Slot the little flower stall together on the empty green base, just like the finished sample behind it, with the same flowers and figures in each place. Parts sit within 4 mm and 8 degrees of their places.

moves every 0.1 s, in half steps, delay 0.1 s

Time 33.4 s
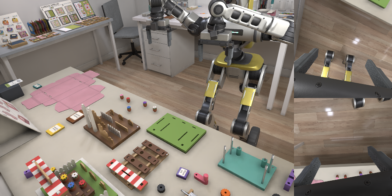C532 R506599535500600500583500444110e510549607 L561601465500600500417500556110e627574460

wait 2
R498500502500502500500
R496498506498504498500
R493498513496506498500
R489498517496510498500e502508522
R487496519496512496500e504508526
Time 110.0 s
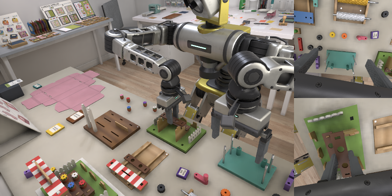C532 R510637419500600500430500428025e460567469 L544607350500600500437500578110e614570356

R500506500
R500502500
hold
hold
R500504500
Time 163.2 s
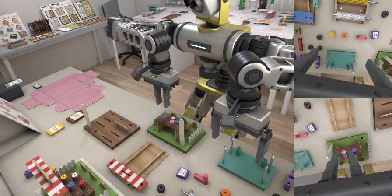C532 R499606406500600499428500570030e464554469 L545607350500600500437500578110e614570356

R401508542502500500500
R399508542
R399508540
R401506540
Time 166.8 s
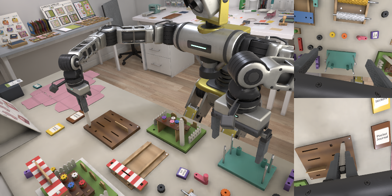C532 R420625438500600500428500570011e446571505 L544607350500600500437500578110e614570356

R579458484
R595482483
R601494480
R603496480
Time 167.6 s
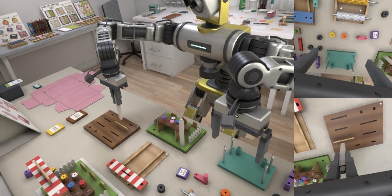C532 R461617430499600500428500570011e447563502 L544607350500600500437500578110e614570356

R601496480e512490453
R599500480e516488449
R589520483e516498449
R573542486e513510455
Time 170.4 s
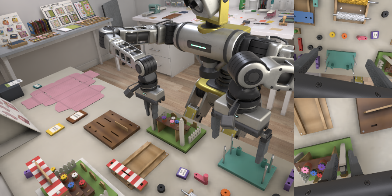C532 R491632424500600500428500570024e452567484 L544607350500600500437500578110e614570356

R500466500
R498440500
R496418500
R487410509
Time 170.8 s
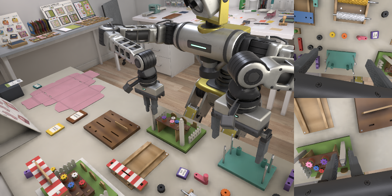C532 R490625424500600500428500569024e452564485 L544607350500600500437500578110e614570356

R468416523498502500500
R445440534492504507500
R423472544485506517500
R414494549482508521500
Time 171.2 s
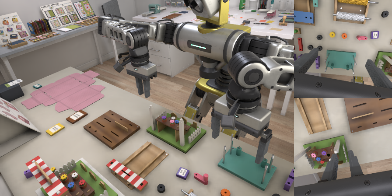C532 R483608428498600497429500571024e451557494 L544607350500600500437500578110e614570356

R410504551483508519500
R412508551485506517500e494514599
R418510549485506517500
R429506542487506515500
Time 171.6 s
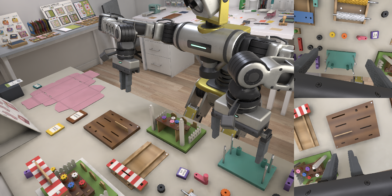C532 R464608439483597485433500574024e448559515 L544607350500600500437500578110e614570356

R446506532491504511500
R466504521494502506500
R487502509498502504500
R498500500
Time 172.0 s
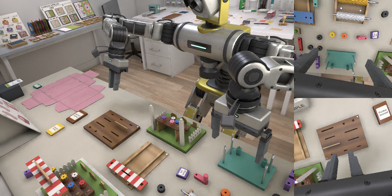C532 R452609446475594478435500576024e449563529 L544607350500600500437500578110e614570356

hold
hold
B504500505
B515500517
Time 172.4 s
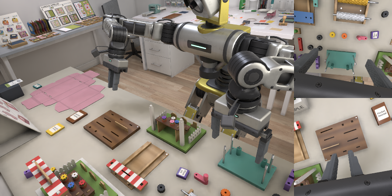C532 R452609447474594478436500577024e449563528 L544607350500600500437500578110e614570356

B528501529
L500502496 B532501532
B524500524
L502498502
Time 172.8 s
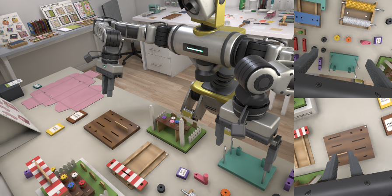C532 R447609432475594476431500572024e438563514 L546607342500600500432500573110e616570353

L500498504
hold
hold
hold
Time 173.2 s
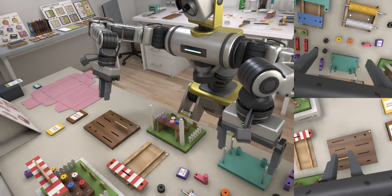C532 R446609429476594476429500571024e436563510 L547607341500600500431500572110e616570353

hold
R482498481496500502510
R463496461492500507500
R445496442491500509500
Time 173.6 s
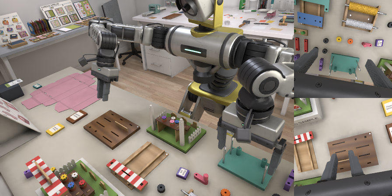C532 R443609426474593474429500571034e436563510 L547607341500600500431500572110e616570353

R432496431489500511500
R428506423489500513500
R428518423489500513500e498506452
R430536429
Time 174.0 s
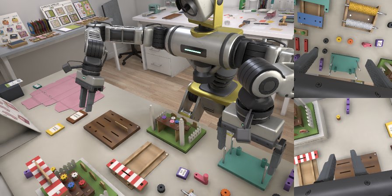C532 R429609411467589467429500571034e435564501 L547607341500600500431500572110e616570353

R435550435494500504500
R439564439
R441568442
R443570442
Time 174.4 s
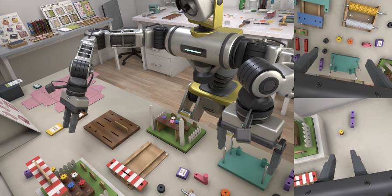C532 R415621397465587465429500571034e435569490 L547607341500600500431500572110e616570353

R443570442
R445568444
R448564450
R461552461
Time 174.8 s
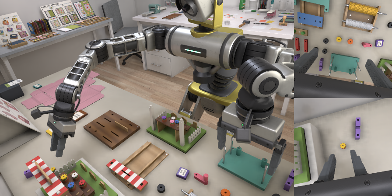C532 R403636385465587465429500571034e437578476 L547607341500600500431500572110e616570353

R476538474
R487520489
R496506496
hold
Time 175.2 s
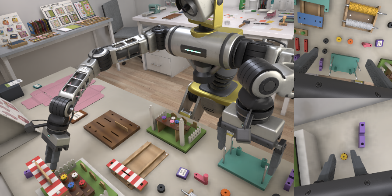C532 R398642380465587465429500571034e441584467 L547607341500600500431500572110e616570353

hold
R500516498
R500530498
R500532498
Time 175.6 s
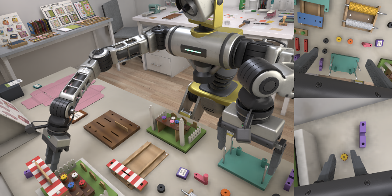C532 R398645380465586464429500571034e442584466 L547607341500600500431500572110e616570353

R500524500
R500514500
R500504500
hold
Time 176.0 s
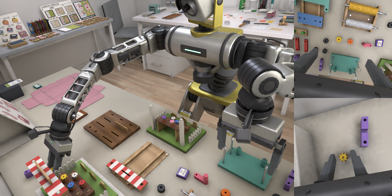C532 R398649380464586464429500571034e442587465 L547607341500600500431500572110e616570353

R500500500500500500466
hold
hold
hold
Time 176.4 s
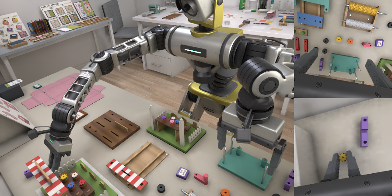C532 R398649380464586464429500571018e442587465 L547607341500600500431500572110e616570353

R502496502
R509476507
R515452515
R524430526
R533416534e478444552 Le500500500
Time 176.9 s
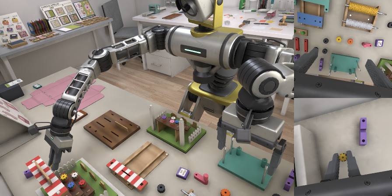C532 R400644381464586464429500571018e440584469 L547607341500600500431500572110e616570353

R537406539
R541406543
R550416548502498498500
R558426554
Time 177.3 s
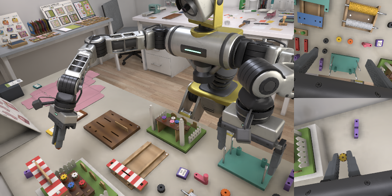C532 R408624389464586464429500571018e436572481 L547607341500600500431500572110e616570353

R567444563500492498500
R576464568500484500500
R580480572502482500500
R582486574502484498500e502490572
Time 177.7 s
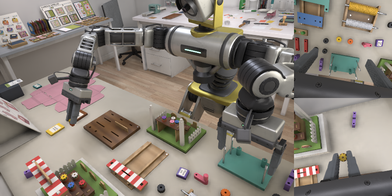C532 R422612403466586461425500566018e434567496 L547607341500600500431500572110e616570353

R580490572502486498500e505490566
R576492568502486498500
R560494555502488498500
R543496541502490500500
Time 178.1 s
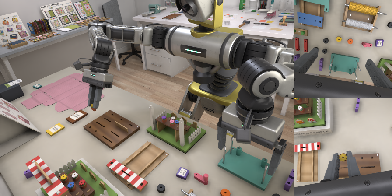C532 R439609418471586458418500557018e435565510 L547607341500600500431500572110e616570353

R524498520
R508500505
hold
hold
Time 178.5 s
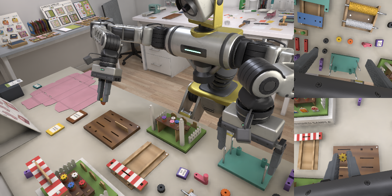C532 R445608424473587458416499554018e436566515 L547607341500600500431500572110e616570353

B497500495
B489500481
B479501466
R500498504498500500500 L500498502 B474501458
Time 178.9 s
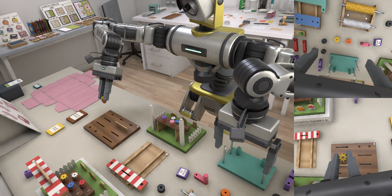C532 R446609429471587459418499557018e438566518 L544607343500600500433500575110e614570353

B478501463
B488500479
B497500488
R500502496 L500502498 B501500481
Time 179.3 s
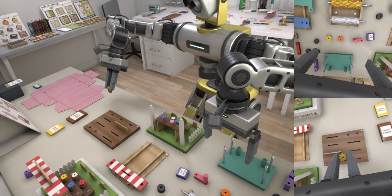C532 R449608445468586461423500564018e451566537 L539607350500600500440500580110e609570353

R500500500 B501500470
B501500470
B500500483
R500500498
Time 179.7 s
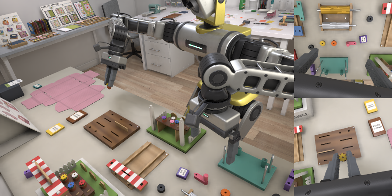C532 R446608454465586464428500570018e455566544 L529607352500600500447500585110e599570350

hold
hold
hold
hold
R519490507
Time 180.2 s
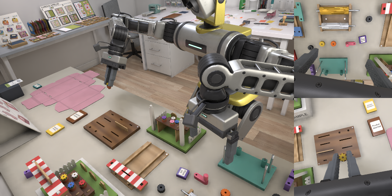C532 R446608454465586464428500570018e456566545 L529607352500600500447500585110e599570350

R539484511
R562498491
R578520466
R587532453
